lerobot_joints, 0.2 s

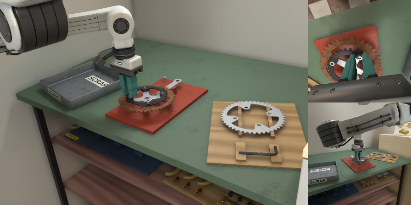R joints -94 73 98 121 -72 -92 -40, 621 175 79, 0 0 -100, -20 98 0, 20. Torso joints 523. Base. Camera 131 -680 575, 49 72 -48, 80 -60 -9
{"j1.pos": -93.7, "j2.pos": 73.3, "j3.pos": 97.8, "j4.pos": 120.9, "j5.pos": -71.8, "j6.pos": -92.0, "j7.pos": -39.6, "grip.pos": 21, "t1.pos": 522.8, "forward.pos": 0.0, "left.pos": 0.0, "turn_left.pos": 0.0}

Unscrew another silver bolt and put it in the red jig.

{"j1.pos": -93.9, "j2.pos": 72.9, "j3.pos": 98.6, "j4.pos": 120.6, "j5.pos": -71.0, "j6.pos": -91.5, "j7.pos": -39.3, "grip.pos": 21, "t1.pos": 522.9, "forward.pos": 0.0, "left.pos": 0.0, "turn_left.pos": 0.0}
